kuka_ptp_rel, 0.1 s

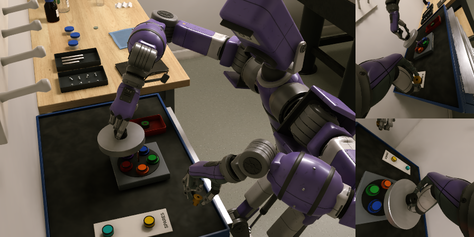R joints 133 43 -90 110 82 -61 6, 534 -63 141, 28 -15 -95, 50 87 1, 18, tips 16 25 124, 17 71 125, 6 44 63, -10 43 56. L joints 151 90 -110 139 91 -54 -10, 403 223 108, 31 6 -95, -53 84 -12, 17, tips 16 -30 124, 24 -64 125, 6 -60 125, -10 -43 56. Torso joints 421. Base. Camera 665 862 888, -25 -75 -61, -95 32 -1

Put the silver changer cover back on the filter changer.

R: PTP_REL {A1 -0.35, A2 -0.35, A3 -0.18, A4 2.61, A5 -2.02, A6 -0.33, A7 3.37}
R: GRIP(2.3)
L: GRIP(2.4)
